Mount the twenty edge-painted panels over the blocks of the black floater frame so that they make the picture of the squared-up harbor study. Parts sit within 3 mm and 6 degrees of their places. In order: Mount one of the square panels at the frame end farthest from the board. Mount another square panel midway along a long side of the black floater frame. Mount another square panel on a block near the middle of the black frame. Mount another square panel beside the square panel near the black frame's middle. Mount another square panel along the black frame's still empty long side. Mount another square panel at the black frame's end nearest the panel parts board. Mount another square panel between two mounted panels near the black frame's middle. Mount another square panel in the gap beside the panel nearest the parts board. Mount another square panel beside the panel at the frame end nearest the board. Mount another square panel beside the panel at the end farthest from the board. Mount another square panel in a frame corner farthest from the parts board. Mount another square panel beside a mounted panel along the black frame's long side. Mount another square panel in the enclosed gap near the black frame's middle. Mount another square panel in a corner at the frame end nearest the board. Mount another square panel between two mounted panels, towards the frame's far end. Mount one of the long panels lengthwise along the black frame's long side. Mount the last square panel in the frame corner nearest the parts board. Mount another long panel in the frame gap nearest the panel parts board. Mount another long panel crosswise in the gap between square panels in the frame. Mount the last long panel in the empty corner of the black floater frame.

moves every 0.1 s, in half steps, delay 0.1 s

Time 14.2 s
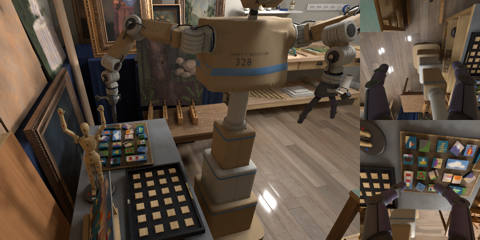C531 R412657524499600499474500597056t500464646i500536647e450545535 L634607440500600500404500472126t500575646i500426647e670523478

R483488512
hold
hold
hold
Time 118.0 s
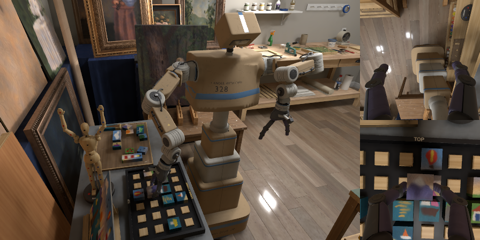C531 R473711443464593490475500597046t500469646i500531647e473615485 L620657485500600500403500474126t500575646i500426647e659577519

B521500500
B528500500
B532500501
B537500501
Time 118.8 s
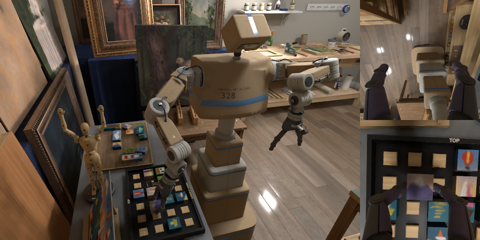C531 R481711415464593490474500597046t500469646i500531647e481615457 L628657457500600500403500474126t500575646i500426647e666577492

B534500500
B529500500
B523500500
B516500501
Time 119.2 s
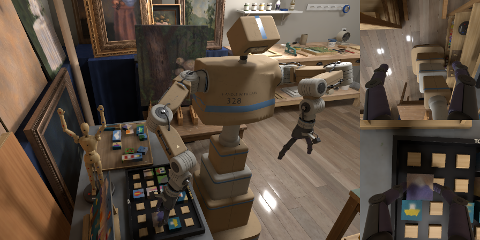C531 R484711404464593490474500597046t500469646i500531647e484615445 L631657446500600500403500474126t500575646i500426647e670577480

B508500500
hold
hold
hold
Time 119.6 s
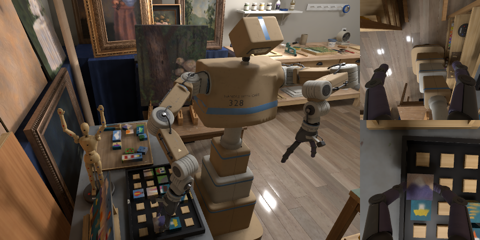C531 R484711401464593490474500597046t500469646i500531647e484614443 L632657443500600500403500474126t500575646i500426647e670577478

hold
R500514504
R497530508
R497530508
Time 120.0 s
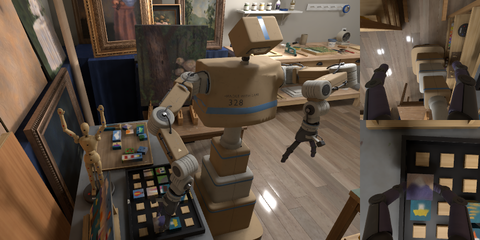C531 R484713401464593490474500597046t500469646i500531647e485617443 L632657443500600500403500474126t500575646i500426647e670577478

R500524504500500500500
R503516503
R502508504
R501502502
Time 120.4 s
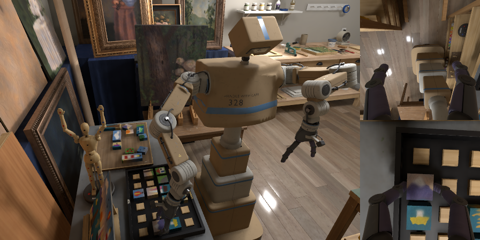C531 R484719402464593491475500597046t500469646i500531647e487619443 L632657443500600500403500474126t500575646i500426647e670577478

hold
R502496504
hold
Rt500507499i500490498
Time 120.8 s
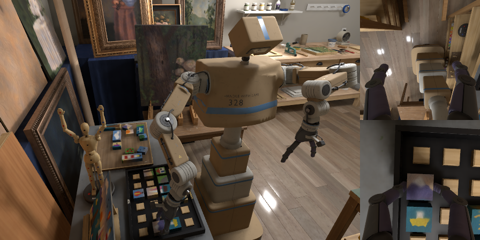C531 R484719402464593491474500597046t500469646i500531647e487620443 L632657443500600500403500474126t500575646i500426647e670577478

Rt500502500i500496500
R500494504t500499500i500501500
R500488504t500497500i500503500
R502480504
R502472504
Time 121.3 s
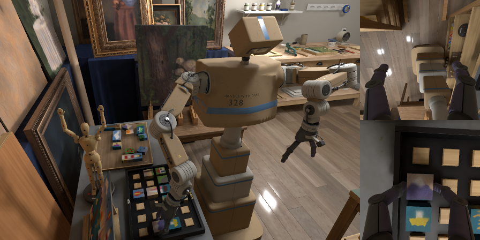C531 R484718402464593490474500597051t500466646i500533647e486619443 L632657443500600500403500474126t500575646i500426647e670577478

R499466507i500501500
R494462529501494497500
R486460557502486495500
R475470590503476492500
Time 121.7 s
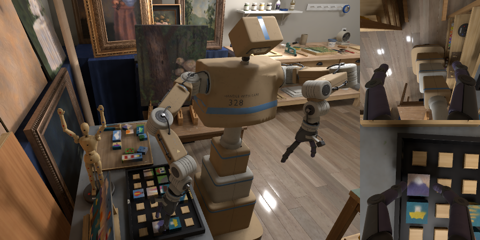C531 R483711406465593489471500596052t500465646i500534647e477613447 L632657443500600500403500474126t500575646i500426647e670577478

R467482612504470489500
R461490621506468489500
R458496625508468490500
R452498627510466489500
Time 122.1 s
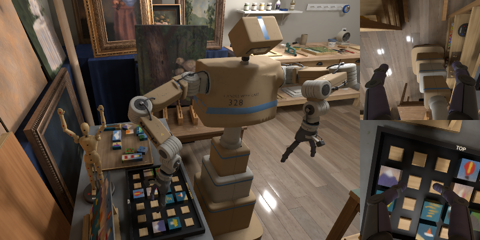C531 R476708428475596485451501587053t500465646i500534647e455609466 L631657443500600500403500474126t500575646i500426647e670577478

R451498623510466489500
R449496624508466490500
R447496621508466490500e460462639
R444496620510464489500e476460636
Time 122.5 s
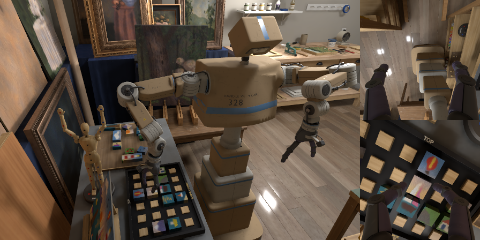C531 R465708454485598487431499572053t500465646i500534647e443602495 L631657443500600500403500474126t500575646i500426647e670577478

R445498615511466491500e491464620
R439496613512466492500e502462607
R436496615512464492500e510464590
R435498613512464492500e514466569
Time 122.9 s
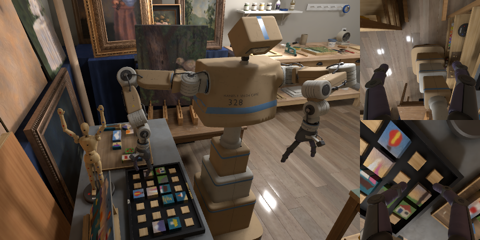C531 R453708478495600492415500553053t500465646i500534647e442594518 L632657443500600500403500474126t500575646i500426647e670577478

R434498611511466495500e514468551
R442496594509470496500e511476534
R447496581510474498500e507480515
R452498572510476498500e497468460
